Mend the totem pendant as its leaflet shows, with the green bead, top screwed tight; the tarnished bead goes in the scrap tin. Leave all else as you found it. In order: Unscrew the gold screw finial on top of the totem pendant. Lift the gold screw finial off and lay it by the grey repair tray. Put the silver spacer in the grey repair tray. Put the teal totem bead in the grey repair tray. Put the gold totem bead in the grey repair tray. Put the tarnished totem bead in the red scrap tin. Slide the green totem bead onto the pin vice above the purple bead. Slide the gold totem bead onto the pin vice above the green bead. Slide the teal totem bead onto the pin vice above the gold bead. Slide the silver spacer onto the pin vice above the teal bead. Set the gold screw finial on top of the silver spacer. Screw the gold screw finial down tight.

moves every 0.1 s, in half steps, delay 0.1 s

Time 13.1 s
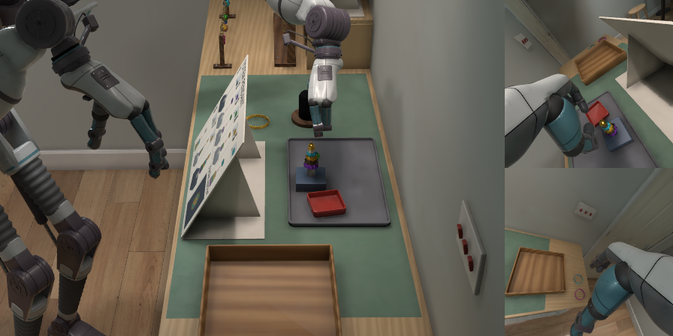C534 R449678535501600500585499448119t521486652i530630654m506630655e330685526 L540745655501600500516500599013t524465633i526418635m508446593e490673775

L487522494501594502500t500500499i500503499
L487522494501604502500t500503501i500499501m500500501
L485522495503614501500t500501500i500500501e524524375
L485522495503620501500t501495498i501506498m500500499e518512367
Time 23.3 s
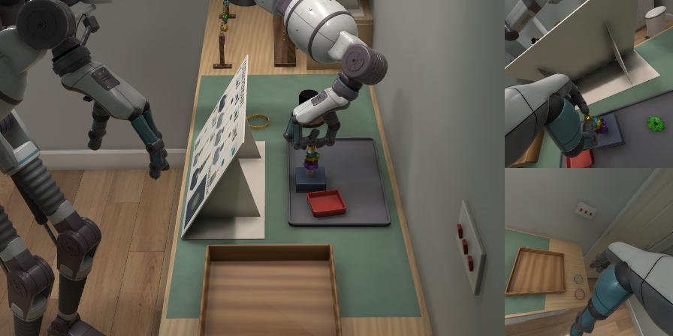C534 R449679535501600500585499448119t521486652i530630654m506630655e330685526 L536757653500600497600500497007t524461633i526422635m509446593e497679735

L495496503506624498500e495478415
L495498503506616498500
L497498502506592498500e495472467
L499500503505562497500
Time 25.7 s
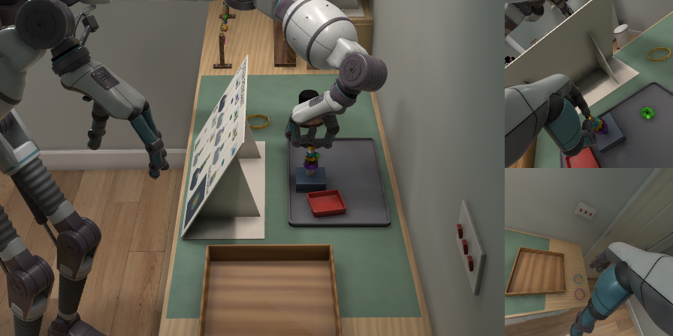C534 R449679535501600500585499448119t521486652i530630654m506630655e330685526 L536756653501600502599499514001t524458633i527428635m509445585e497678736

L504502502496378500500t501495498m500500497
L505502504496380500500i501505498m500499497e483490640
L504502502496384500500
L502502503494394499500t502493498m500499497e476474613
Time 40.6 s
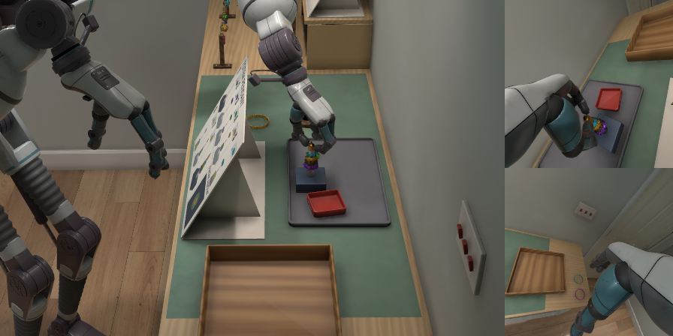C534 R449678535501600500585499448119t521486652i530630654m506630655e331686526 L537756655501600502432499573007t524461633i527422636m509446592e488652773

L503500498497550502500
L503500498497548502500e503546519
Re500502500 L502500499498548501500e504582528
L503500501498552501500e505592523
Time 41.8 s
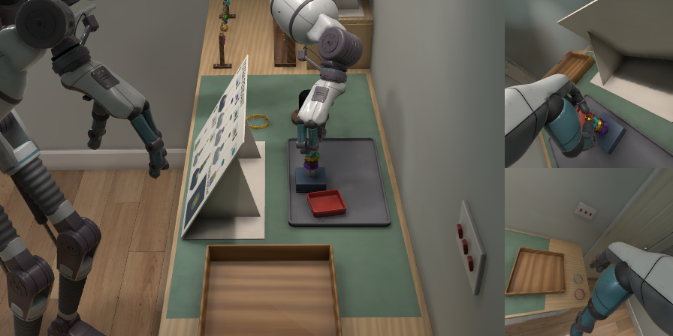C534 R449678535501600500585499448119t521486652i530630654m506630655e331686526 L537756654501600500552499586007t524461633i527422636m509446593e493678765

L492502495504624502500
L493498497504624502500e509490359
L494498499506620501500e501480373
L496496500506620498500
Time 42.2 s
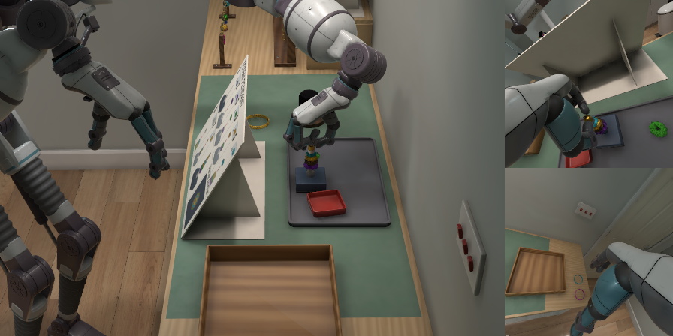C534 R449679535501600500585499448119t521486652i530630654m506630655e331686526 L536757653500600498599500517007t524461633i527422636m509446593e497680740

L495500503506622498500e496482417
L497498502504612500500
L497496502504590500500e497472469
L497498502504560500500
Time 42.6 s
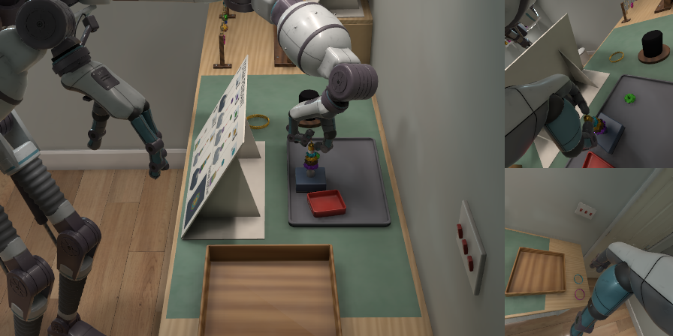C534 R449679535501600500585499448119t521486652i530630654m506630655e331686526 L535756654499600498574499433007t524461633i527422636m509446593e496675723

L498496501503530498500
hold
hold
L501500497503498501500t500499500i499502500
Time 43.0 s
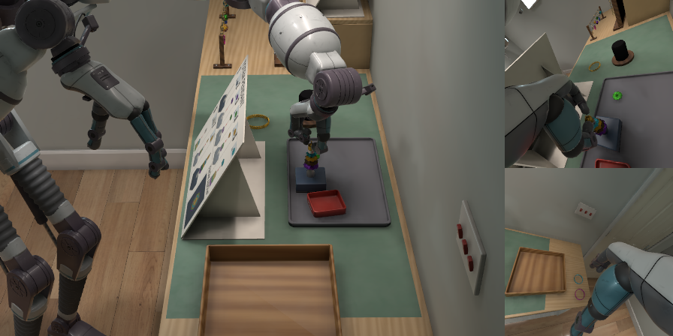C534 R449678535501600500585499448119t521486652i530630654m506630655e331686526 L535756654500600500559500419007t524461633i527422636m509446593e496673723

L501500497503496501500t500496500i500505500
L501500497500496500500i500505500
L500500500500496500500t500496500i501505500
L500500500500496500500t500497500i500500499
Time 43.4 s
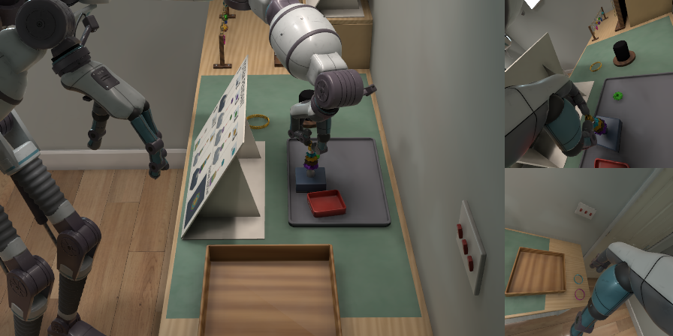C534 R449679535501600500585499448119t521486652i530630654m506630655e331686526 L535756654500600501561501420002t524459633i527426636m509446593e496674722

L500502500500496500500t500501500i500502499
L502502499500496500500t501499498i501504498m500500498
L500502500500492500500m500500496
L502500499500474500500t501497499
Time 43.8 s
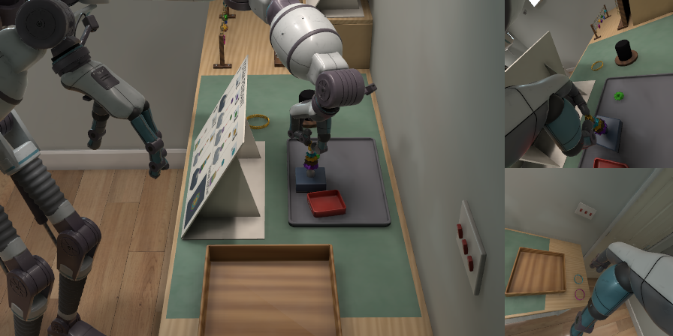C534 R449679535501600500585499448119t521486652i530630654m506630655e331686526 L535756654500600501563501423002t524458633i527427635m509446592e496674722

L503500498499448498500m500500496e501510509
L503502498499416498500m500500497
L505502497499392498500m500500497e505518544
L506502498498380501500
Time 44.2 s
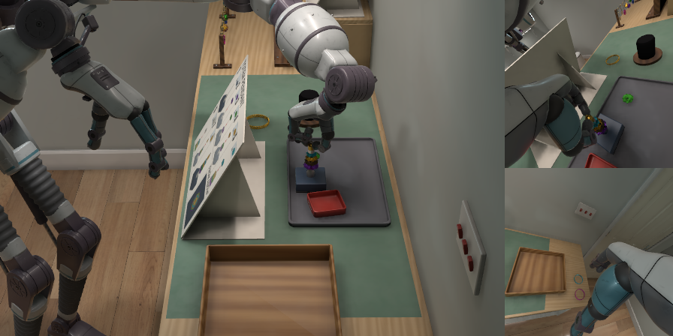C534 R449678535501600500585499448119t521486652i530630654m506630655e331686526 L535756653501600501585499448001t524458633i527427635m509446587e496676724

L506502498497376502500e504510595
L506502501496376500500
L506500501496376500500e493496633
L504502502496378500500
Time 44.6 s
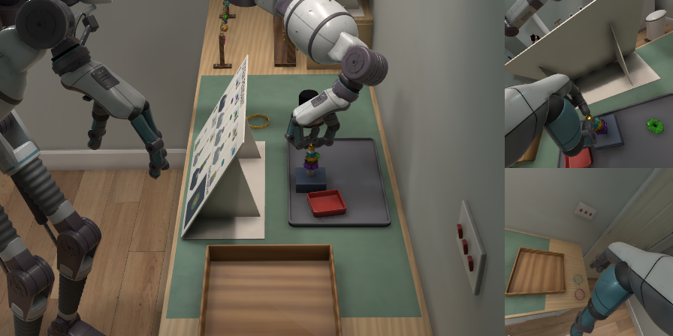C534 R449678535501600500585499448119t521486652i530630654m506630655e331686526 L536756653501600502595498531001t524458633i527427635m509446586e497679741

L504502502494382499500e480484632
L502502503494392499500
L501500502494402499500e475466597
L499500503494416499500
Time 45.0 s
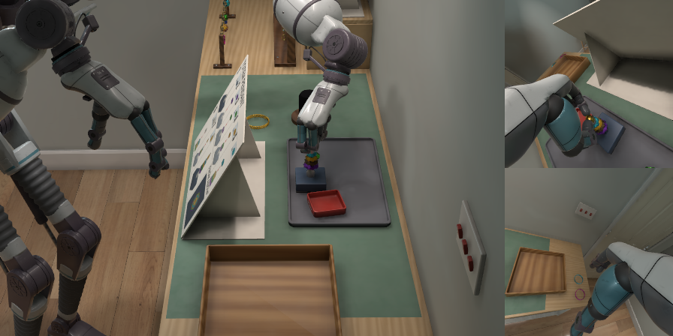C534 R449679535501600500585499448119t521486652i530630654m506630655e331686526 L537756653500600503542497591001t524458633i527428635m509446586e493675765

L498502501494428499500e482454550
L498502501496436498500m500499499
L497502499498442497500i500502500
L497502499499446498500
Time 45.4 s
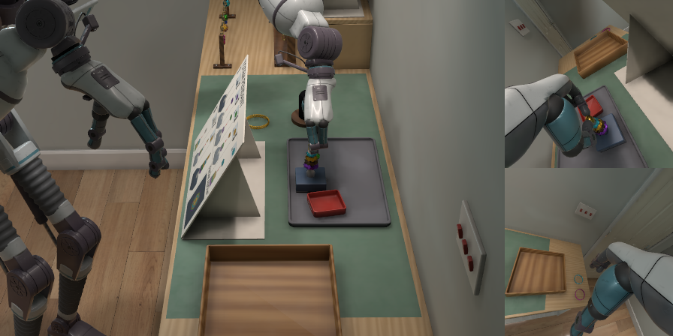C534 R449678535501600500585499448119t521486652i530630654m506630655e331686526 L538756654500600501484499599002t524459633i528429635m509445585e489663776

L497502499499448498500e494462502
L497502499499450498500t502496498e497490509
Re503506501 L496504500499450498500e498524516
L497504499500444500500e500540514
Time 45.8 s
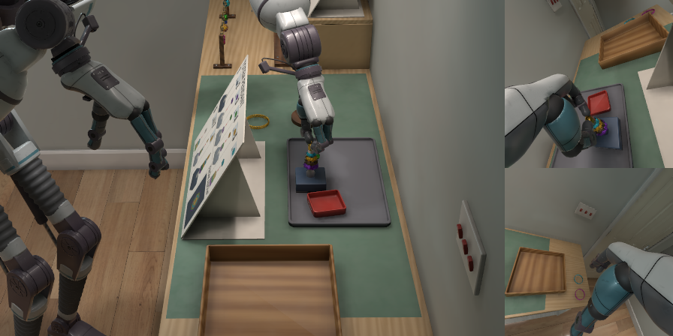C534 R449679535501600500585499448119t521486652i530630654m506630655e331686526 L538756655500600500449499586002t523459633i527429635m509445585e488661778

L497502499502434499500e503544505
L496502500501420497500e508542487
L496502500501408497500
L496502498501398497500
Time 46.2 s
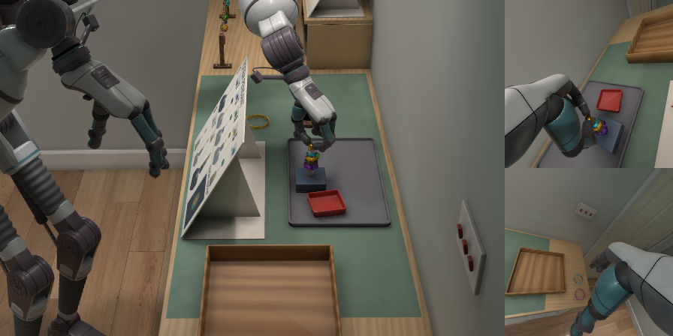C534 R449678535501600500585499448119t521486652i530630654m506630655e331686527 L537756655499600500419499558002t524459632i527428635m509445585e489667779

L496502498503392498500e527506413
Re496494498 L496502498503386498500e527502387
L495502496503380498500t501494498i500504498m500500498e526494371
L495502496504376500500e521500370
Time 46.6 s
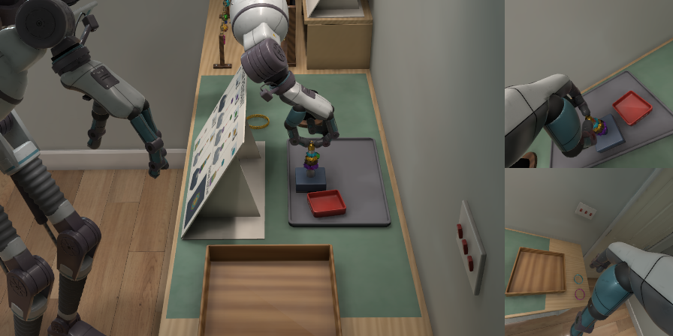C534 R449679535501600500585499448119t521486652i530630654m506630655e331685526 L536756656499600498403499477002t524459633i527428635m509445585e495670758

L495502496504376500500t502493498i501505498m500500497e515514369
L497504495506376501500t502492497m500500497e508512373
L497504495506382501500m500499497e500474379
L497504495506404501500e494454399
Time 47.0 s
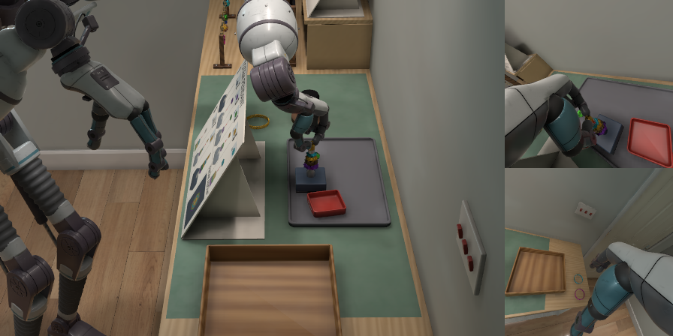C534 R449678535501600500585499448119t521486652i530630654m506630655e330685526 L535756655500600498456498410001t524458633i527428635m509445581e497669735

L500502496506430501500e493462426
L501502497504462502500
hold
hold
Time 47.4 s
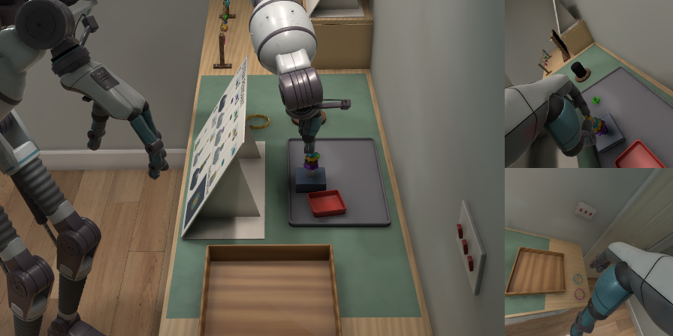C534 R449679535501600500585499448119t521486652i530630654m506630655e331686526 L535756655501600500496500400002t524457633i527427636m509444580e496664726

hold
L500504500500502500500t501496498i500505498m500500499
L500504500500504500500t500499500i500501500m500500499
Lt500501500i500499500m500500501
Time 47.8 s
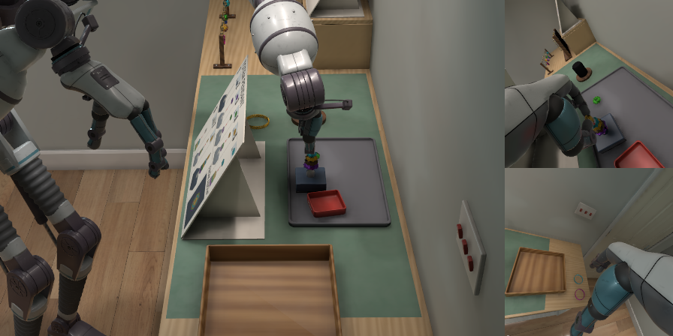C534 R449678535501600500585499448119t521486652i530630654m506630655e331686526 L535756655500600500496500400002t524458633i527427636m509444579e496664726

L500504500500508500500m500500501
L502504499500528500500t500501500i500499500
L503502501500552500500t500502500i500498500e499476524
L502500503501584502500t500504500i500497500
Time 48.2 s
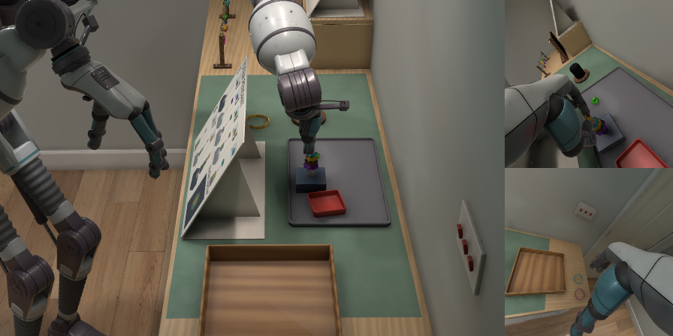C534 R449679535501600500585499448119t521486652i530630654m506630655e331686526 L535756655500600500483501402003t524459632i527426636m509444580e496663729

L503500505500608500500t500504500i500497500e497462573
L503500505500620500500t500502500
L504498502498624501500t500500501m500501506e491468611
L504498502498624501500m500500507
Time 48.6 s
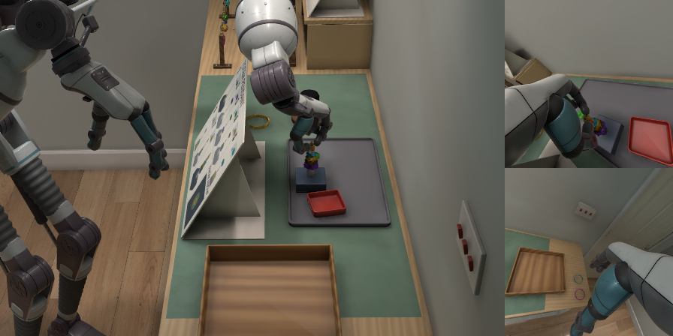C534 R449679535501600500585499448119t521486652i530630654m506630655e330685526 L536756655500600501427501432009t524462632i527423636m509444580e495657740

L503500501497622499500m500500507e481488625
L503500501496618500500m500500507
L503498498496612500500m500501506e477506605
L504498500496602500500
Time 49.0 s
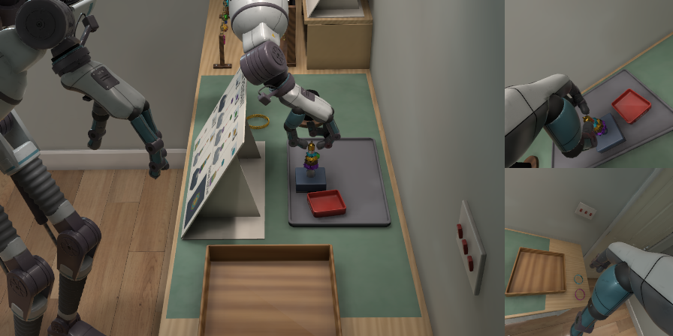C534 R449679535501600500585499448119t521486652i530630654m506630655e330686526 L537756655500600502402499521008t524462633i527422636m509445590e491655767

Re497496499 L502498499496592500500e482488552
L502504499497576502500e487478528
L502498496497562502500
L502496496497554502500
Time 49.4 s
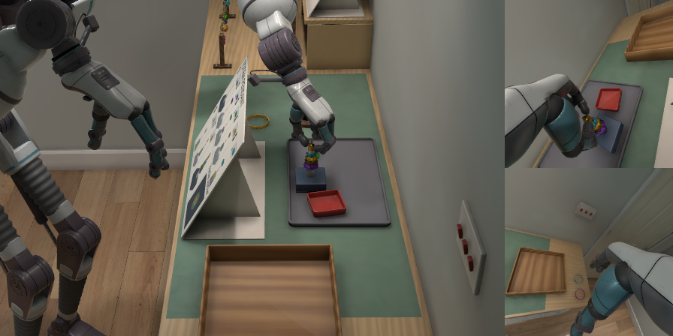C534 R449679535501600500585499448119t521486652i530630654m506630655e330685526 L537756655501600502432499573008t524462633i527422636m509445592e488651773

L503498498497550502500
L504500500498548501500e503546519
Re500502500 L503500498498548501500e504582528
L503502501499552503500e505590523
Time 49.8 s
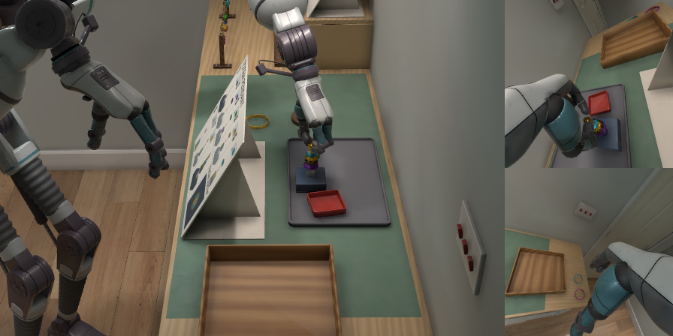C534 R449678535501600500585499448119t521486652i530630654m506630655e330685526 L537756654501600501462499592008t524462634i527422636m509445592e489659776

L503500501499556503500t500499500
L502500499499560503500
L501500497499566503500
L500500496499576503500
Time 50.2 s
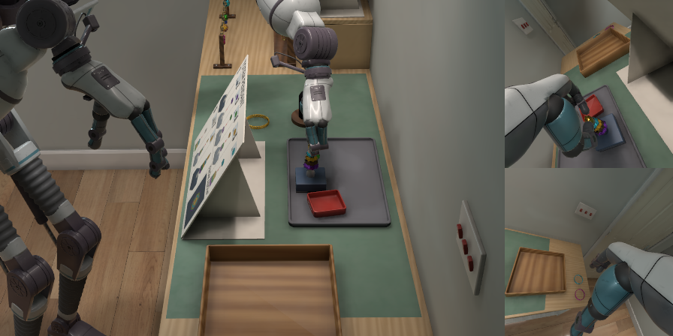C534 R449678535501600500585499448119t521486652i530630654m506630655e330685526 L537756654501600501496499600007t524461633i527422636m509445592e490669776

L498502497501584502500e522540431
L498502497501596502500
L497500495502610503500e524522382
L494500494502620503500
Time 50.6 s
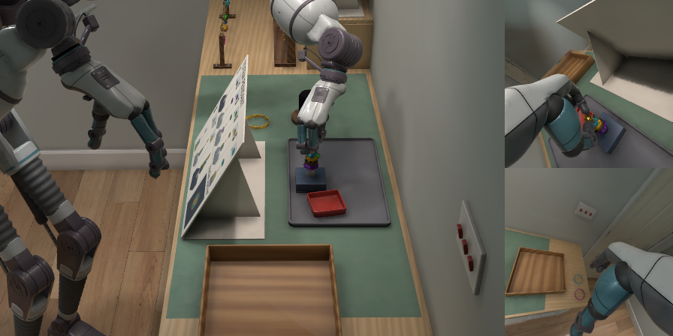C534 R449678535501600500585499448119t521486652i530630654m506630655e330685526 L537756653502600500560499580007t524461633i527422636m509445592e495680759

L494498494504624502500e515506357
L493502497506622501500e509490359
L494498499506620501500e501478373
L494496502506620501500
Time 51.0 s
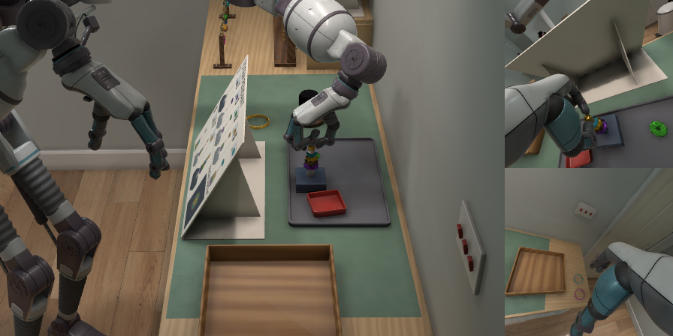C534 R449679535501600500585499448119t521486652i530630654m506630655e330685526 L536757653501600498599500517007t524461633i527422636m509445592e497680739

L495498503506622498500e496482417
L497498502506612498500
L497496502506590498500e495472467
L498500504504560500500
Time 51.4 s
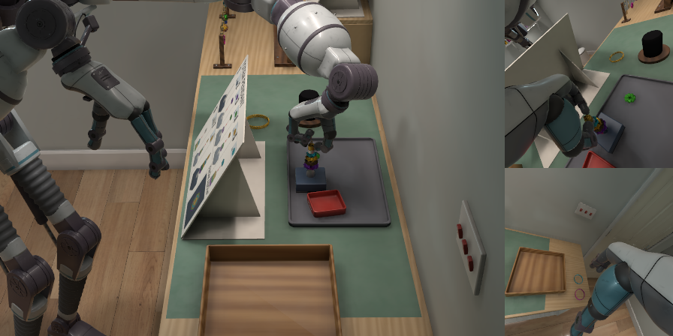C534 R449678535501600500585499448119t521486652i530630654m506630655e330685526 L535756653500600499574499432007t524461633i527422636m509445592e496675723

hold
L498502501503508501500
hold
hold
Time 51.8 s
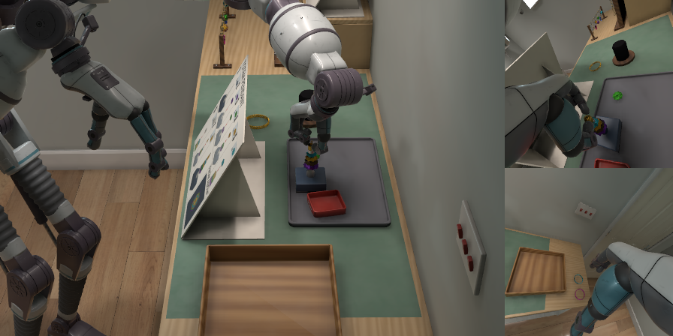C534 R449679535501600500585499448119t521486652i530630654m506630655e330685526 L535756654500600500559500420007t524461633i527422636m509445592e496674722

Lt500497500i500504500
L502498499499496498500t500495500i500505500
L502498499i500506500
L500500500500496500500t500501499i500501499
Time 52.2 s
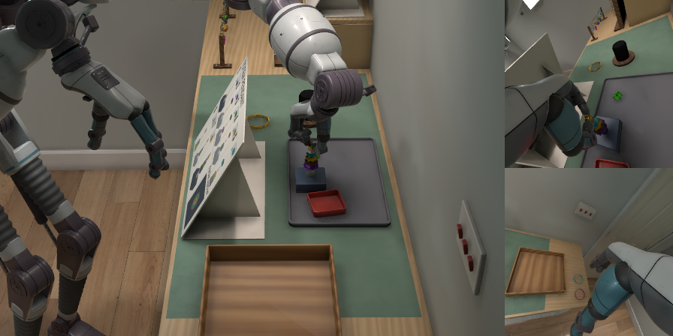C534 R449678535501600500585499448119t521486652i530630654m506630655e330685526 L535756653500600500561500421003t524458634i526425636m509445592e496674722

L500500500500496500500t501499499i501503498m500500499
L500500500500496500500t501497498i501505497m500500496
L502500499500496500500t501494497i501506497
L502500499500492500500t500497498i500504498m500500496
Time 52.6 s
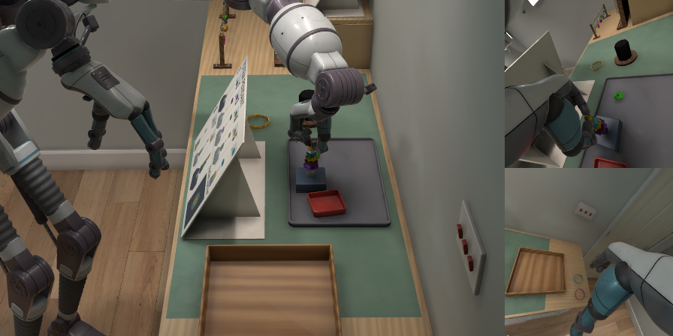C534 R449679535501600500585499448119t521486652i530630654m506630655e330685526 L535756654500600500562500422002t524458633i527427635m509445591e496674722

L501500497500474500500t500498499m500500496
L501500497500450500500m500500496e502512503
L502502496500418500500
L505502497500396500500i500503499e503516538
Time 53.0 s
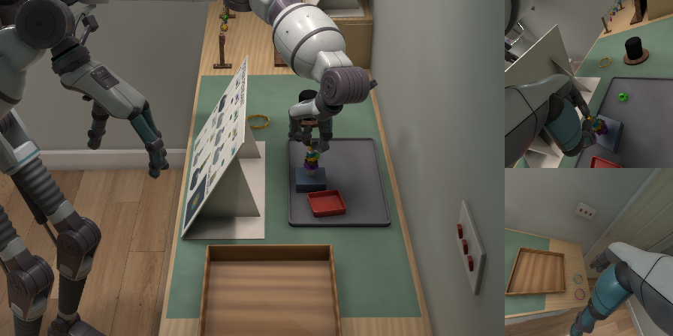C534 R449678535501600500585499448119t521486652i530630654m506630655e330685526 L535756653501600500576500435001t524458632i527427635m509445586e496675723

L506502498497382499500
L506502498497380499500e503508596
L506502501496380500500
L506502501496380500500e494500630
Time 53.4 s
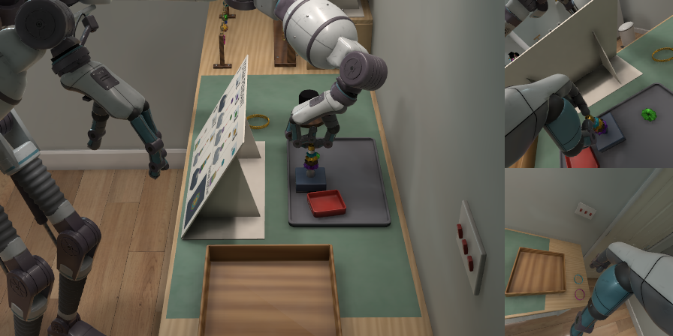C534 R449678535501600500585499448119t521486652i530630654m506630655e330685526 L536756652501600502598498518001t524458632i527428635m509445584e497678740

L506502501496378500500t500497499
L504502502496380500500m500500499e480482635
L502502503494390499500
L500502504494400499500t501495499i501503499m500500498e474466603
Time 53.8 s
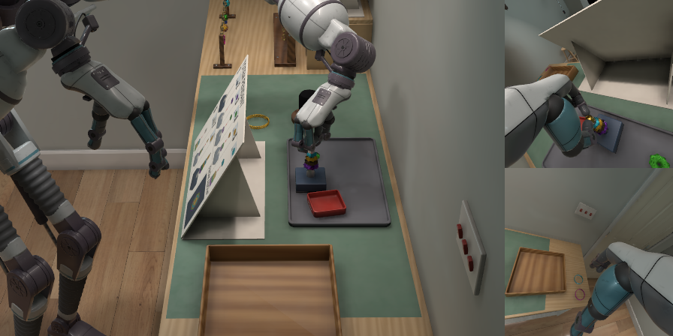C534 R449678535501600500585499448119t521486652i530630654m506630655e330685526 L537756653500600503552497586001t524459633i527428634m509445584e494675765

L499502503494414499500t501494498
L498502501494424499500i501504499m500499498e482456552
L497502499496434498500t501493497i500505498m500499497
L497502499496442498500
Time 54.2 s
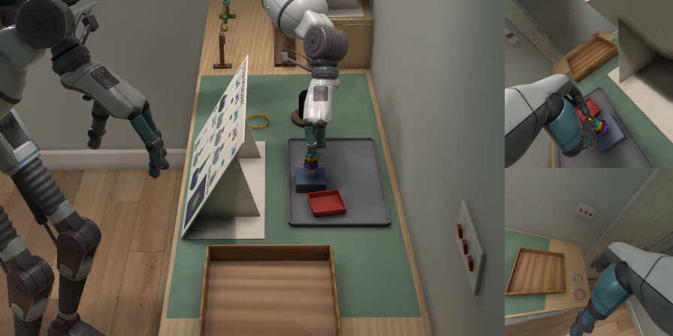C534 R449678535501600500585499448119t521486652i530630654m506630655e330685526 L538756654499600501494499600002t524459633i527428635m509445582e490666776

L497502499499446498500m500500498e493442504
L497502499499450498500t502493498e494456502
L496502498499452498500m500500499e497486507
Re500502500 L496504500500448500500e498526516
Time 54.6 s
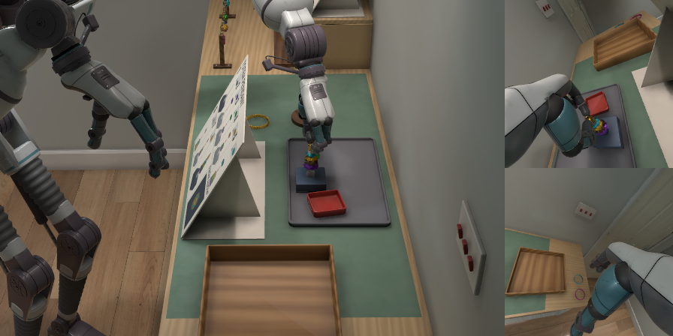C534 R449678535501600500585499448119t521486652i530630654m506630655e330685526 L538755654500600500462499592002t523458633i527429635m509444579e489659776

Re500504500 L496504500502442499500e500546514
L498504501501434497500e503554508
L497502499501424497500
L496502498501414497500
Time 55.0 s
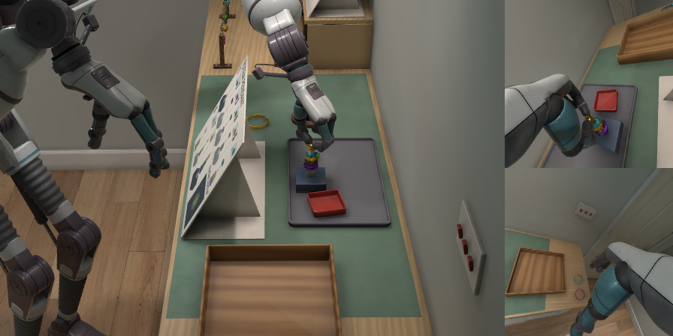C534 R449678535501600500585499448119t521486652i530630654m506630655e330685526 L537756655499600500424499565002t524458633i527428635m509444579e489667779

L496502498502406496500
L496502498502398496500e526510419
L496504498503390498500e529504393
L495502496503394498500
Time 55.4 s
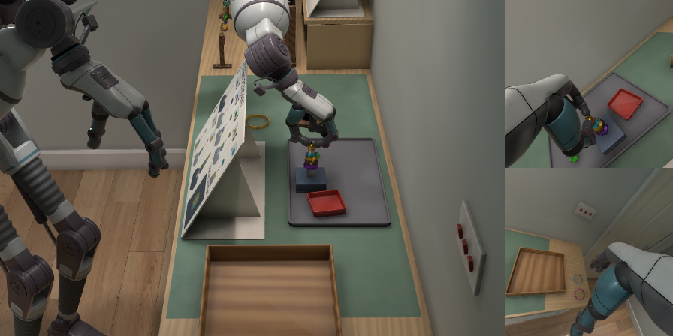C534 R449678535501600500585499448119t521486652i530630654m506630655e330685526 L537756655499600499401499512001t524458633i527428635m509444579e492670770

L497502495503414498500e518502403
L496504498504442500500e511492429
L499502498504472500500
hold
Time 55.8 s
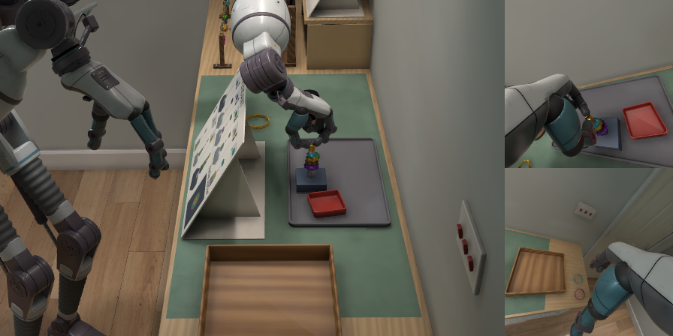C534 R449679535501600500585499448119t521486652i530630654m506630655e331686526 L536756655500600499412500453001t524458633i527428635m509444579e496670753

hold
hold
L500502500503494501500
L500500500501484502500
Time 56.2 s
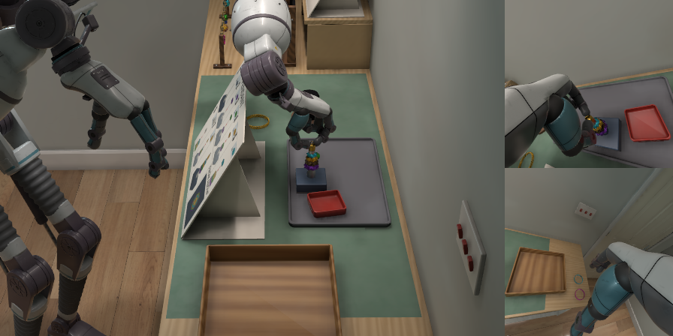C534 R449678535501600500585499448119t521486652i530630654m506630655e331686526 L536756655500600500414500449001t524458633i527428635m509444579e496669751

L498498501500476500500
L498496501502474499500e502498477
L499492498502476499500t502494497i501504498
L499488498500482500500t501497498i500502499
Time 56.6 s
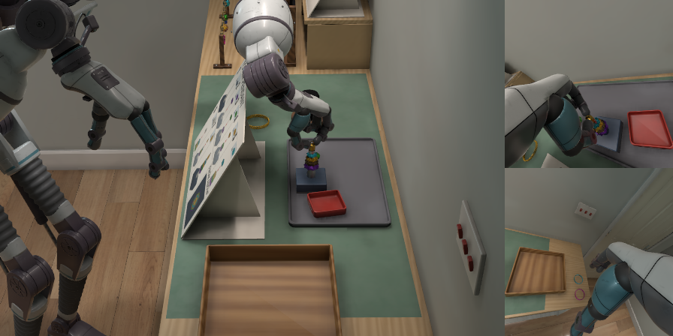C534 R449679535501600500585499448119t521486652i530630654m506630655e331686526 L535755655500600500422500437001t524458633i527428635m509444579e496670748

L500490500500486500500m500500501
L500490500500490500500m500500502
L500494500m500501503
L500496500
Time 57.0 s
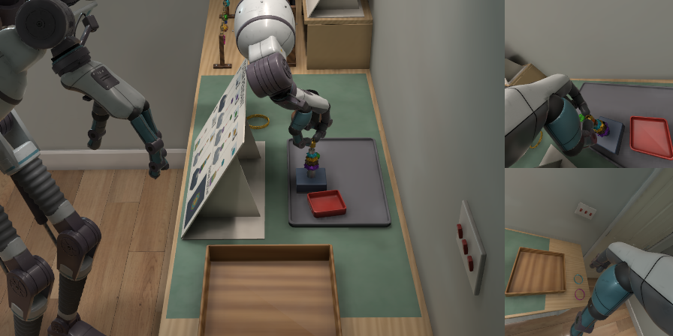C534 R449678535501600500585499448119t521486652i530630654m506630655e331686526 L535753655501600500430500429001t525458633i527428635m509444580e496670745

hold
hold
hold
L500496500501518502500
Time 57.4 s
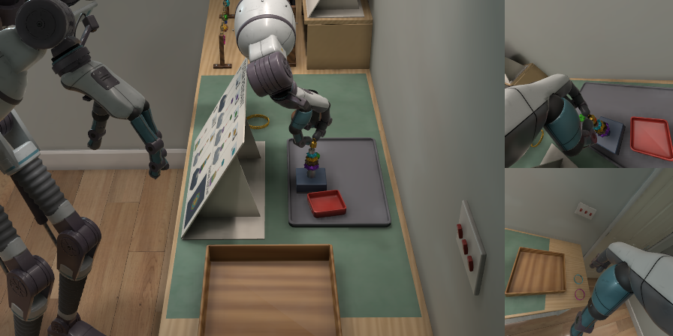C534 R449678535501600500585499448119t521486652i530630654m506630655e331686526 L535753655501600500430500429000t525457633i527428635m509445582e496669745

L504492500501538502500e496484531
L511486502500560500500m500500501e493478555
L521484503500576500500t500497499i500503499m500499500e489480571
L537486502500586500500t500496499m500499499e486490585
